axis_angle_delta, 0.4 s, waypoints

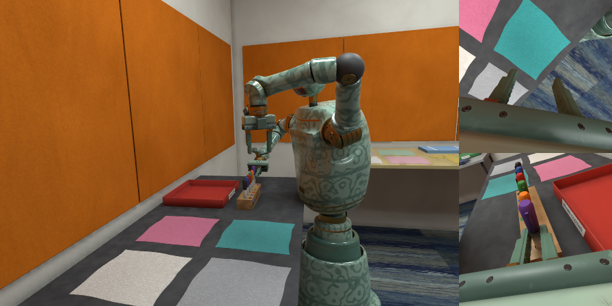R 332 -221 95, 47 80 -38, 86 -51 0, 16. L 432 275 319, -1 -2 -100, -100 0 1, 60. Base. Camera 707 1296 493, -16 -97 -17, -98 17 -5

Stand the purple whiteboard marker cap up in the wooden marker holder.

right position: 0.0 -0.1 -0.1; rotation: -0.82 0.22 -0.52 0.4; gripper: 3.4
left position: -0.1 0.0 0.0; rotation: -0.53 -0.20 0.82 0.6
base: 0.0 0.0 0.0
